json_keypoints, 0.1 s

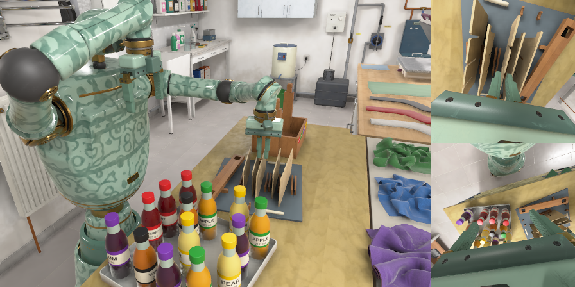R 332 -103 1207, 0 0 -100, 0 100 0, 110. L 579 149 985, 0 0 -100, -99 -16 0, 12. Base. Camera 826 -724 1440, -39 82 -42, 91 42 -2
{"right": {"points": [332.7, -102.6, 1327.4, 332.5, -167.5, 1207.4, 332.5, -37.5, 1207.5]}, "left": {"points": [579.0, 148.9, 1104.6, 563.5, 146.1, 984.6, 594.6, 151.2, 984.6]}, "base": [0.0, 0.0, 0.000]}

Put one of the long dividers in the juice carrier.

{"right": {"points": [332.8, -102.4, 1327.4, 332.7, -167.4, 1207.3, 332.7, -37.4, 1207.4]}, "left": {"points": [579.2, 148.5, 1081.4, 563.8, 145.7, 961.4, 594.9, 150.8, 961.4]}}
